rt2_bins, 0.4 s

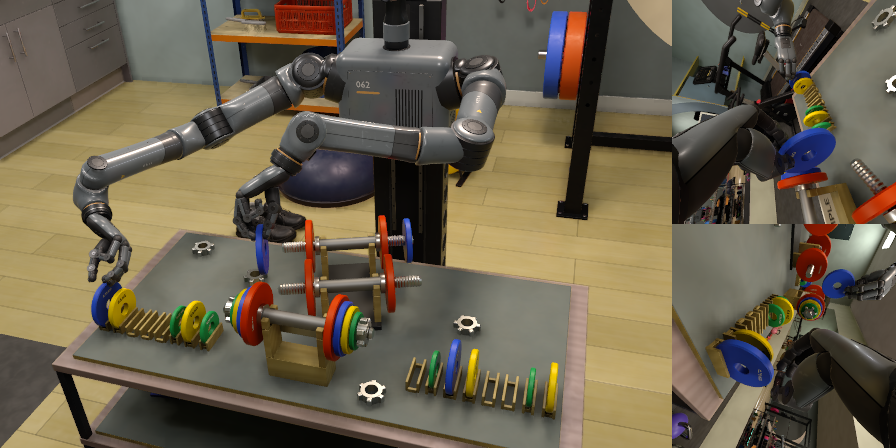R 719 -504 881, 87 0 -49, 1 100 2, 24, tips 17 27 123, 25 67 125, 6 67 125, -13 40 67. L 663 -140 1007, 44 13 -89, -28 96 0, 6, tips 17 -36 123, 25 -59 125, 6 -59 124, -14 -42 56. Base. Camera 1695 381 1727, -80 -28 -53, -29 95 -6

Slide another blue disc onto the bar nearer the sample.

0 129 127 127 128 128 128 191 128 128 128 128 128 128 128 128 128 128 128 128 127 126 59 127 135 136 255 128 128 128 128 128 128 128 128 128 128 128 128 128 128 128
